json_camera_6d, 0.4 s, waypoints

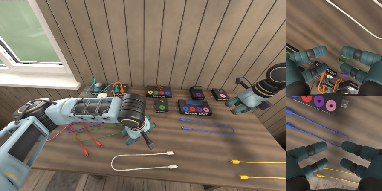R 412 67 489, -5 61 79, 96 -18 20, 22, tips 19 -19 109, 19 20 109, -19 19 109, -19 -19 109. L -15 160 461, 6 55 83, -83 49 -26, 22, tips 18 19 109, 19 -19 109, -19 -20 109, -19 19 109. Base. Camera 528, 0 -74 -68
{"right": {"position": [0.412, 0.067, 0.489], "rotation": [-0.261, -0.773, 0.578, 0.964, -0.178, 0.198], "gripper": 0.022, "thumb": [0.019, -0.019, 0.109], "index": [0.019, 0.020, 0.109], "middle": [-0.019, 0.019, 0.109], "ring": [-0.019, -0.019, 0.109]}, "left": {"position": [-0.015, 0.160, 0.461], "rotation": [0.549, 0.677, -0.489, -0.834, 0.486, -0.263], "gripper": 0.022, "thumb": [0.018, 0.019, 0.109], "index": [0.019, -0.019, 0.109], "middle": [-0.019, -0.020, 0.109], "ring": [-0.019, 0.019, 0.109]}, "base": [0.000, 0.000, 0.000]}

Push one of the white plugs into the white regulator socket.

{"right": {"position": [0.411, 0.067, 0.489], "rotation": [-0.261, -0.773, 0.578, 0.964, -0.178, 0.197], "gripper": 0.023, "thumb": [0.019, -0.020, 0.109], "index": [0.019, 0.019, 0.109], "middle": [-0.019, 0.019, 0.109], "ring": [-0.019, -0.019, 0.109]}, "left": {"position": [0.011, 0.189, 0.437], "rotation": [-0.220, 0.757, -0.616, -0.975, -0.156, 0.157], "gripper": 0.022, "thumb": [0.018, 0.019, 0.109], "index": [0.019, -0.019, 0.109], "middle": [-0.019, -0.020, 0.109], "ring": [-0.019, 0.019, 0.109]}, "base": [0.000, 0.000, 0.000]}
